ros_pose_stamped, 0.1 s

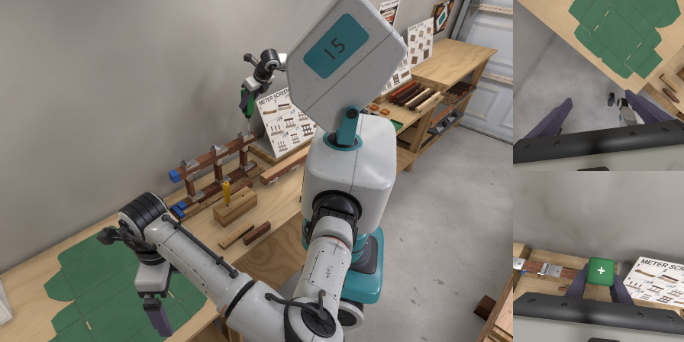R 494 -416 376, 46 -22 -86, -43 -90 0, 42. L 346 455 383, 0 0 -100, 33 -94 0, 128. Base. Camera 63 718 1020, 25 -72 -64, -95 -32 -1
right_pose: {position: {x: 0.4945, y: -0.4163, z: 0.3764}, orientation: {x: 0.941, y: -0.214, z: 0.256, w: 0.059}}
right_gripper: {position: 0.0419}
left_pose: {position: {x: 0.3460, y: 0.4551, z: 0.3830}, orientation: {x: -0.986, y: -0.169, z: -0.001, w: 0.001}}
left_gripper: {position: 0.1280}
base: {forward: 0.0000, left: 0.0000, turn_left: 0.000}

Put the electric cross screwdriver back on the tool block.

right_pose: {position: {x: 0.4949, y: -0.4162, z: 0.3799}, orientation: {x: 0.943, y: -0.204, z: 0.256, w: 0.056}}
right_gripper: {position: 0.0318}
left_pose: {position: {x: 0.3457, y: 0.4549, z: 0.3832}, orientation: {x: -0.986, y: -0.169, z: -0.001, w: 0.001}}
base: {forward: -0.0001, left: 0.0000, turn_left: 0.000}
